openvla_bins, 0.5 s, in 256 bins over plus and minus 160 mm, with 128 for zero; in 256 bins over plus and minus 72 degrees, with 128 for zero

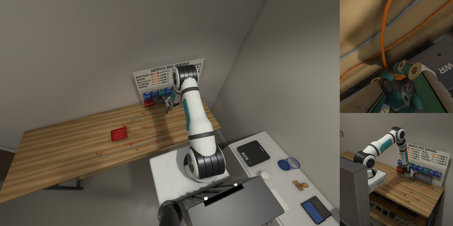R -16 -106 1162, -21 -7 97, -25 -96 -12, 38, tips 0 28 100, 9 -7 147, 16 22 108, -15 20 107, -9 -6 147. Camera 950, 0 -57 -82

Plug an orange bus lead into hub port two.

130 132 126 128 128 128 61 128 128 128 125 129 126 128 128 128 128 128 128 130 129 127
